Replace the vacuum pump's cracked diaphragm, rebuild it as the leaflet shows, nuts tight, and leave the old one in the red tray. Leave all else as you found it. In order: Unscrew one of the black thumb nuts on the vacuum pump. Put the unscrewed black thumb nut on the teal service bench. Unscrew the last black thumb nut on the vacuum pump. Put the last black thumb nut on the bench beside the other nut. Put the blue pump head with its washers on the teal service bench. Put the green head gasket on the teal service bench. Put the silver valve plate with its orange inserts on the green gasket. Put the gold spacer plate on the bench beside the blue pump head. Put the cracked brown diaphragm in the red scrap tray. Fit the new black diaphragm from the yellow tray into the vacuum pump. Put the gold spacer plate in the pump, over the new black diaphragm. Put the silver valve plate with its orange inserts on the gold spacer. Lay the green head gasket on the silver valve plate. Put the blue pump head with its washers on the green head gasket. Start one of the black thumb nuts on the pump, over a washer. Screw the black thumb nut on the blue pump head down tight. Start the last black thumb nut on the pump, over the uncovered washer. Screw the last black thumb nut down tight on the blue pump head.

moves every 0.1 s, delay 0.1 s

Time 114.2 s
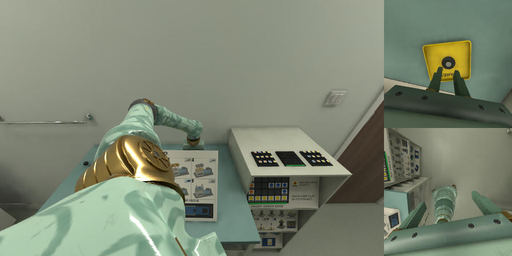C533 R612586233500600500540500408110e601523161 L501653399500600501600500504027e457556357 E567533

hold
hold
hold
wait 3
L499509502
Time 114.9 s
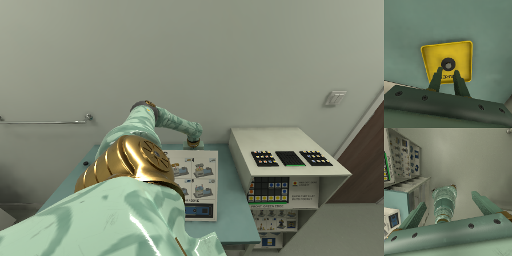C533 R612586233500600500540500408110e601523161 L501655399500600502600500504027e458558357 E567533

L499517503
L500519502
L500516501
L500509500
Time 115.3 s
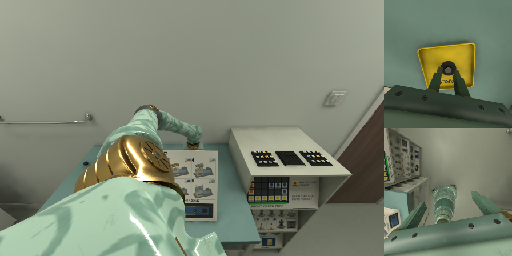C533 R612586233500600500540500408110e600523161 L501662400500600501600500504027e462563357 E567533

hold
hold
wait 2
L500500500500500500486
hold
